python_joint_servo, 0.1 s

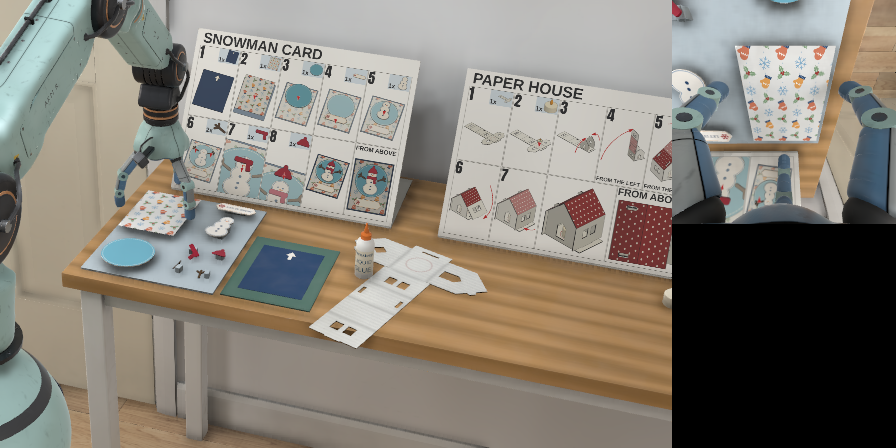R joints -21 51 73 -4 47 -57, 550 223 43, 0 0 -100, 17 99 0, 132, tips 0 -74 146, 64 37 147, -64 37 147. Torso joints 244. Base. Camera -719 -980 1014, 72 47 -50, 57 -82 5
arm.servo_j([-0.364, 0.896, 1.270, -0.076, 0.820, -0.988])
arm.gripper.move(0.132)
arm.move_thumb(0.000, -0.074, 0.146)
arm.move_index(0.064, 0.037, 0.147)
arm.move_middle(-0.064, 0.037, 0.147)
torso.move(0.244)
base.move(0.000, 0.000, 0.000)

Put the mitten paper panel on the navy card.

arm.servo_j([-0.363, 0.900, 1.271, -0.076, 0.815, -0.988])
